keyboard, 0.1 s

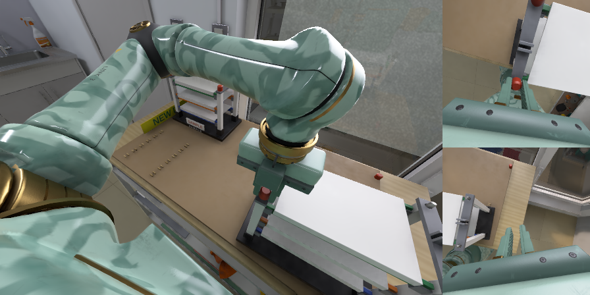R 486 208 6, 23 91 35, 97 -19 -15, 15. L 84 279 160, 0 100 0, 86 0 -50, 20. Base. Head 34 45. Camera 559, 0 71 71, 100 0 0

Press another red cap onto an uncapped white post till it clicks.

L> x19
